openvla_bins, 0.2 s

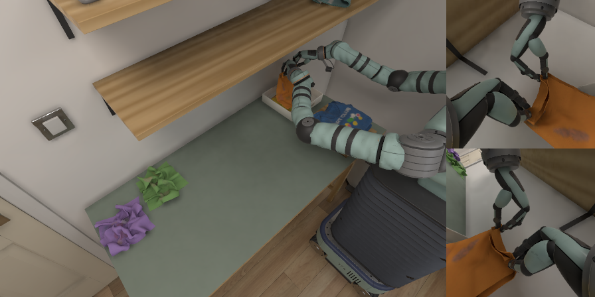R 352 -416 1257, -48 27 84, -87 -31 -39, 0, tips 14 25 105, 18 37 104, 3 38 105. L 298 -372 1232, -20 4 98, 5 100 -3, 0, tips 13 -29 104, 18 -39 104, 3 -42 104. Base. Camera 1720, -7 -62 -78

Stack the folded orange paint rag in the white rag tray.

120 129 141 124 133 128 0 128 128 128 128 128 128 128 128 128 120 129 142 124 133 129 0 128 128 128 128 128 128 128 128 128 128 128 128
